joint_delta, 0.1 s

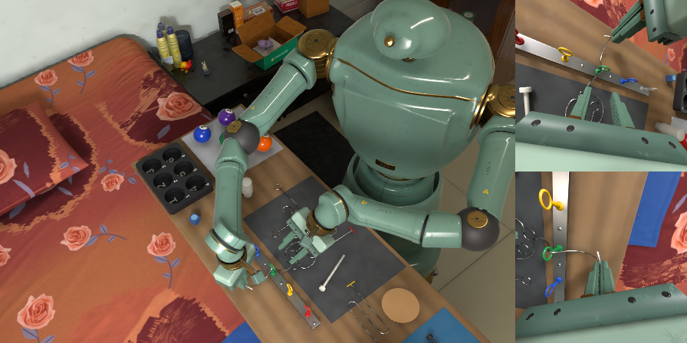R joints 93 16 -72 49 110 -110 -24, 684 -164 34, -3 8 -100, 100 -1 -3, 1. L joints 99 11 -97 96 74 -66 97, 563 -98 53, 37 -43 -82, -33 -89 31, 35. Torso joints 163. Base. Camera 1119 228 1191, -51 -36 -78, -51 86 -7

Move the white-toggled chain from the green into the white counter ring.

R495506518511510489416499 L499497501492501503494500
